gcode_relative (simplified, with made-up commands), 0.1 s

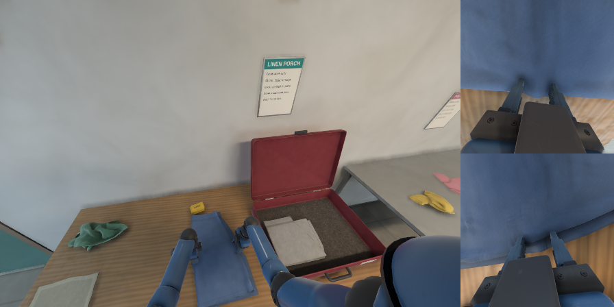R 468 -130 18, -3 34 -94, 100 9 0, 53. L 471 105 18, 0 0 -100, -100 1 0, 52. Base. Head -12 38. Camera 113 -18 986, 77 -16 -61, -21 -98 0

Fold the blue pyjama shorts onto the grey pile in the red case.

T1 G91 G1 X-0.8 Y0.2 Z-1.0 A0.0 B0.0 C0.0 S52.5
T2 G91 G1 X0.0 Y0.0 Z0.0 A0.0 B0.0 C0.0 S52.2
